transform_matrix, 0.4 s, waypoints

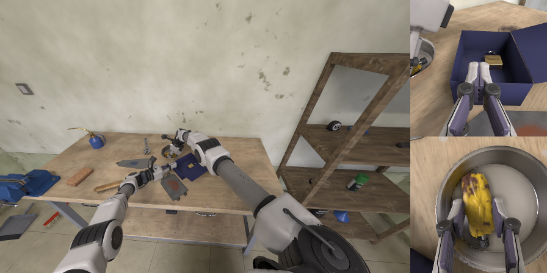R 838 -242 36, 43 29 -85, 69 -72 10, 35. L 697 -210 70, 12 -98 -18, -99 -12 1, 0. Camera 130 -50 675, 68 -45 -58, -56 -83 0
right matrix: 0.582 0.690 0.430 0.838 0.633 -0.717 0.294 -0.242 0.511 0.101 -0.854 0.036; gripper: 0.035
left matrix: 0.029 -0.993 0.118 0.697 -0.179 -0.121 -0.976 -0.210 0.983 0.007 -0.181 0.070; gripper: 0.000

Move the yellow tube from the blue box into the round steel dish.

right matrix: 0.581 0.690 0.431 0.838 0.635 -0.716 0.291 -0.242 0.509 0.104 -0.854 0.035; gripper: 0.045
left matrix: 0.033 -0.993 0.117 0.697 -0.186 -0.121 -0.975 -0.209 0.982 0.010 -0.188 0.067
